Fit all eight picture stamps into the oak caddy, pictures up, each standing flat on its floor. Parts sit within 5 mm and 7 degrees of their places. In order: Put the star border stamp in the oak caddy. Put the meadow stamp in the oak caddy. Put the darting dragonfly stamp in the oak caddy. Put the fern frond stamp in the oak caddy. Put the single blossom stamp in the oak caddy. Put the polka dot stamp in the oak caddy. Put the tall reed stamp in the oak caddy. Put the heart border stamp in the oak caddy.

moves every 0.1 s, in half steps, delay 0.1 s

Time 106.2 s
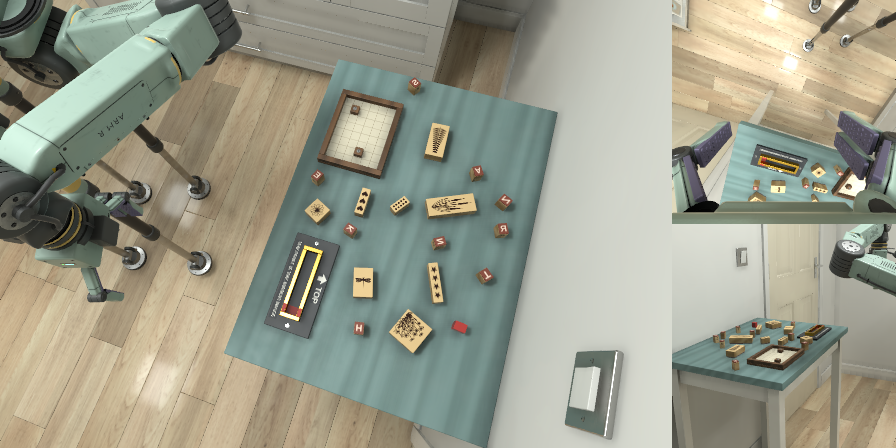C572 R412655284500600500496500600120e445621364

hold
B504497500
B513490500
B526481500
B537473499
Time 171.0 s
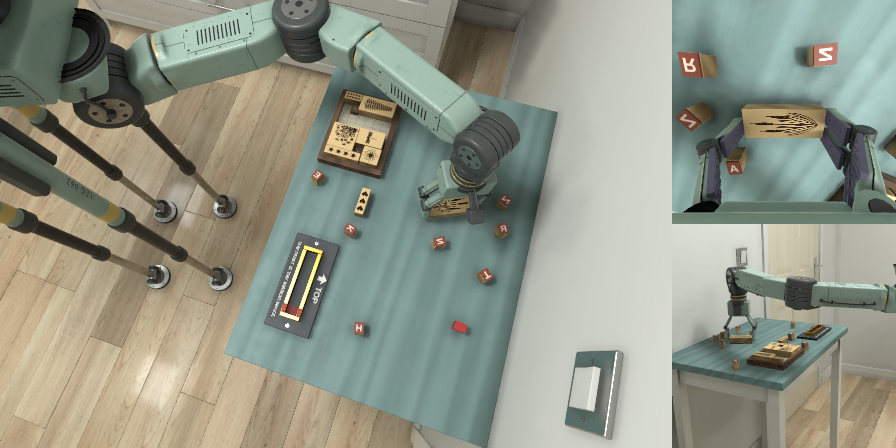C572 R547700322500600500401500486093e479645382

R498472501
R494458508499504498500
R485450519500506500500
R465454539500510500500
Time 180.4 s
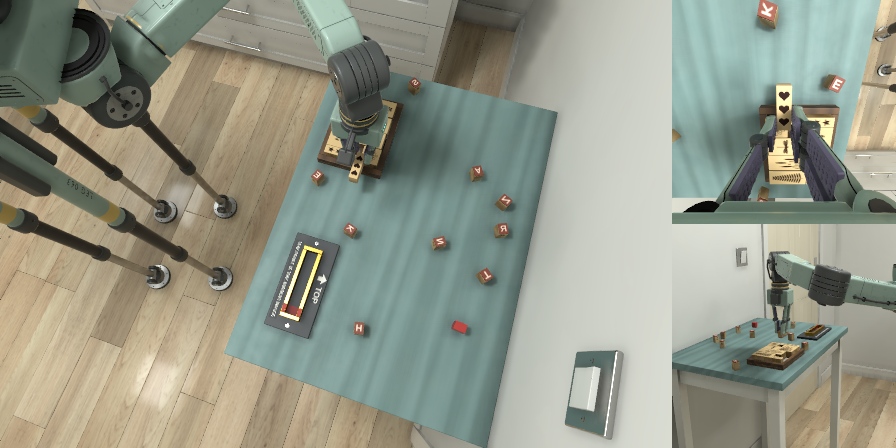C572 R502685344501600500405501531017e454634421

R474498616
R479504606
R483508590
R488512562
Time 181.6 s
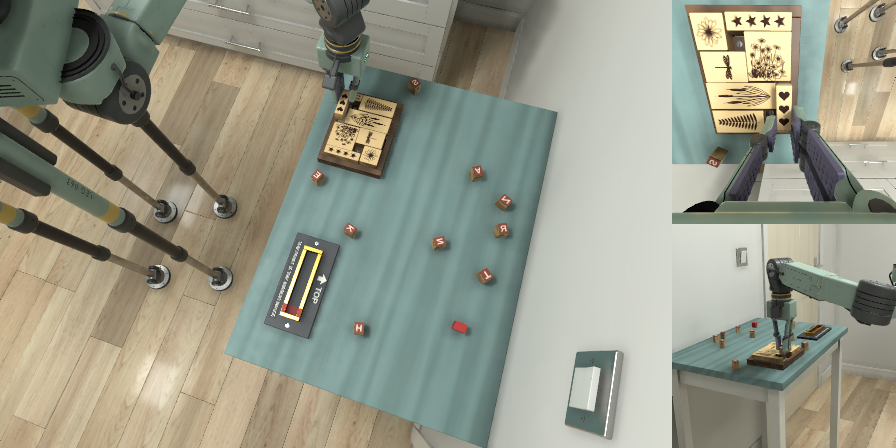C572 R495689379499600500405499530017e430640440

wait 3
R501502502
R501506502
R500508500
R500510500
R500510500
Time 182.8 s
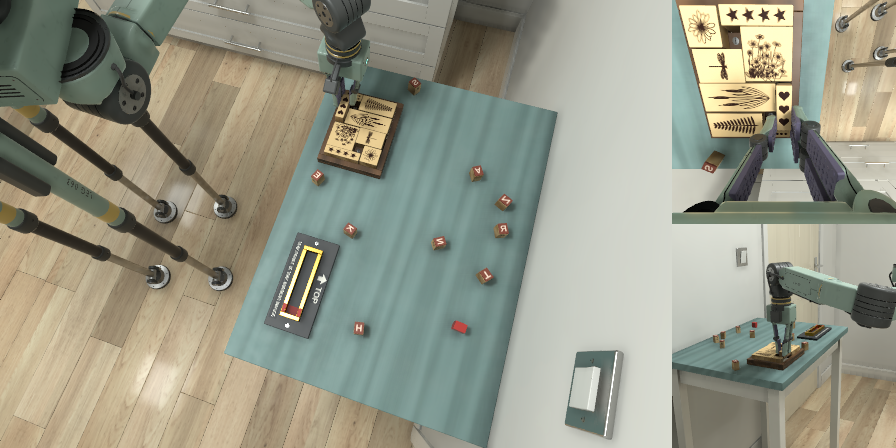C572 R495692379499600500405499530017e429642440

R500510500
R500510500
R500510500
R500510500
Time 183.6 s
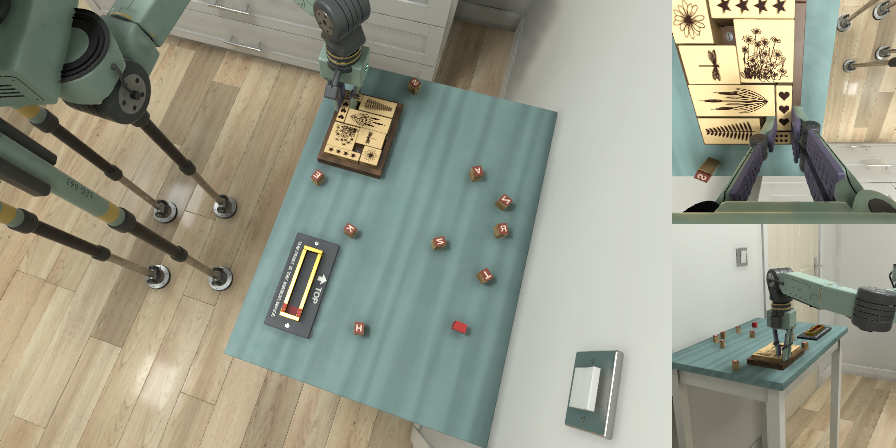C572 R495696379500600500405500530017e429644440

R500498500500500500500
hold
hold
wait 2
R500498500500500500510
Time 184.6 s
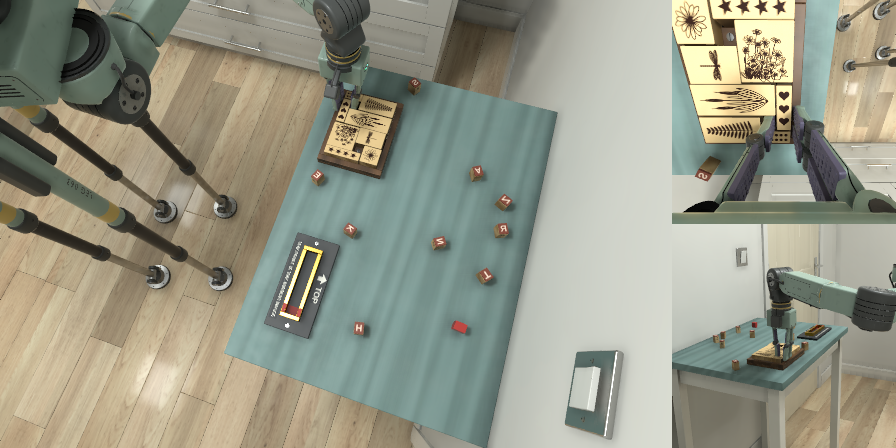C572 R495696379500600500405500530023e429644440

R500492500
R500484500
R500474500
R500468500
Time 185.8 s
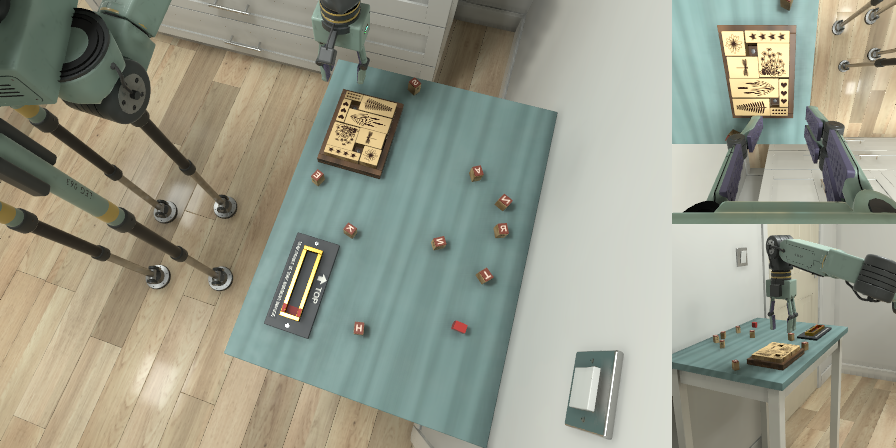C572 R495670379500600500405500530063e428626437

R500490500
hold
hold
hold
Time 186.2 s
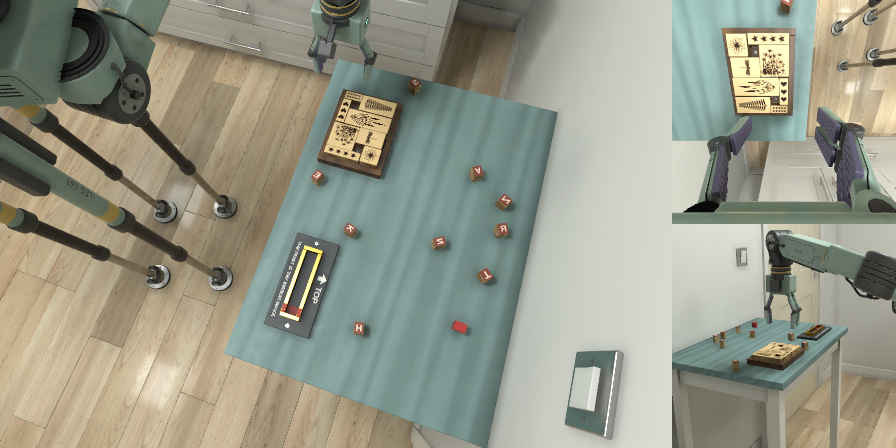C572 R495668379500600500405500530080e428626437

hold
hold
hold
hold
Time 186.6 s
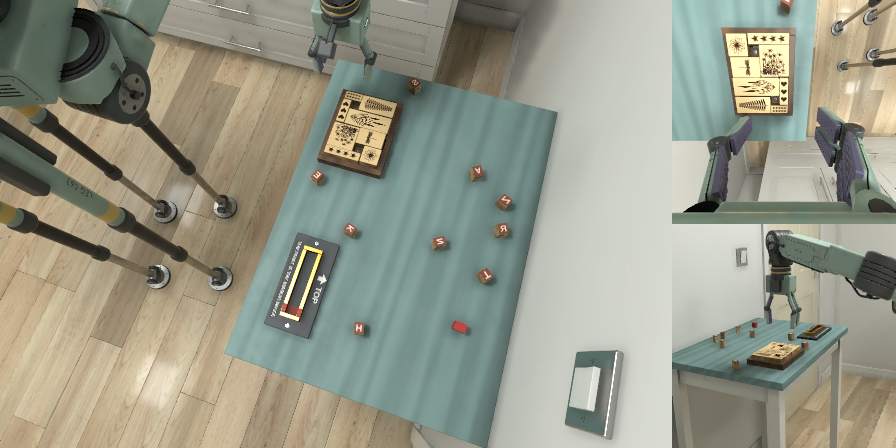C572 R495668379500600500405500530080e428626437

hold
hold
hold
hold
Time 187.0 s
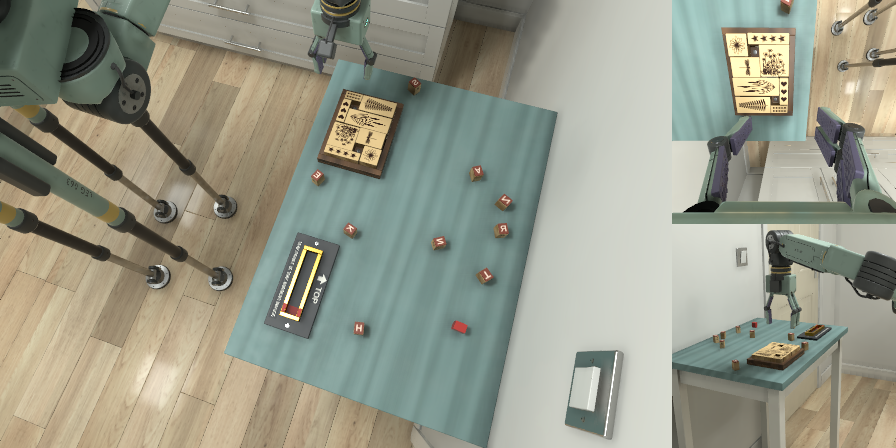C572 R495668379500600500405500530080e428626437

done
